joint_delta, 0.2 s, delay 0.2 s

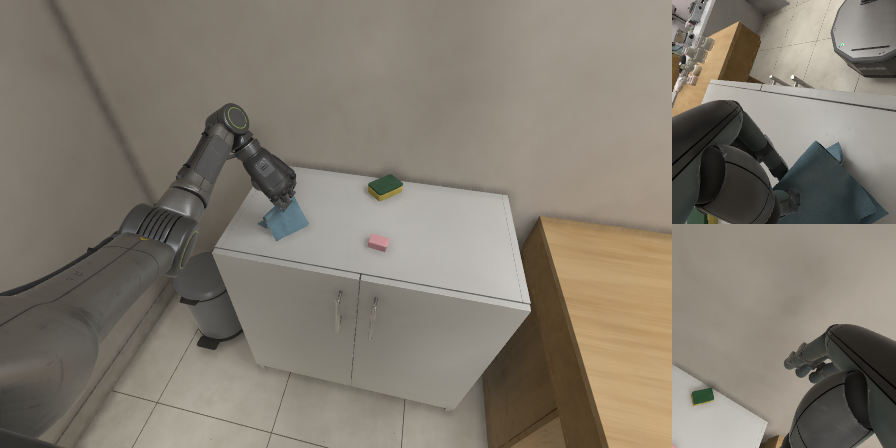R joints 126 14 28 15 -114 20, 710 -35 798, 0 0 -100, 100 0 0, 114, tips 18 -13 147, 25 124 148, 5 125 149, -15 125 145, -33 123 122. L joints 51 25 50 57 -104 -122, 765 315 78, 32 -6 -95, 52 85 12, 0, tips 18 -46 147, 19 -65 148, 7 -53 76, -12 -51 68, -26 -49 62. Torso joints 750. Head 13 45. Camera 138 20 681, 69 15 -71, 22 -98 0

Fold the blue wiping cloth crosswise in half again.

L523511522447492497500t500497499i500503499m500500501r500500501l501500500
